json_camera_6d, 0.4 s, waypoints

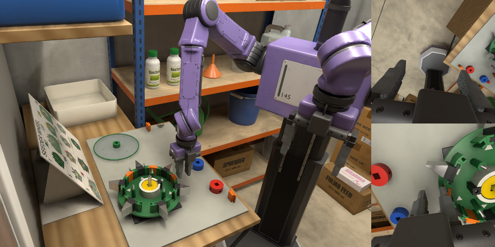R -8 171 998, -7 85 52, -88 19 -43, 24. L 257 69 589, -7 85 52, -79 -36 49, 94. Base. Camera 770, 7 -85 -52
{"right": {"position": [-0.008, 0.171, 0.998], "rotation": [0.464, 0.486, -0.740, -0.883, 0.189, -0.430], "gripper": 0.024}, "left": {"position": [0.257, 0.069, 0.589], "rotation": [-0.607, 0.378, -0.699, -0.792, -0.361, 0.492], "gripper": 0.094}, "base": [0.000, 0.000, 0.000]}

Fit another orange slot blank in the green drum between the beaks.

{"right": {"position": [0.153, 0.215, 1.000], "rotation": [0.418, 0.496, -0.761, -0.906, 0.161, -0.392], "gripper": 0.024}, "left": {"position": [0.258, 0.070, 0.589], "rotation": [-0.607, 0.378, -0.699, -0.792, -0.363, 0.492], "gripper": 0.094}, "base": [0.000, 0.000, 0.000]}
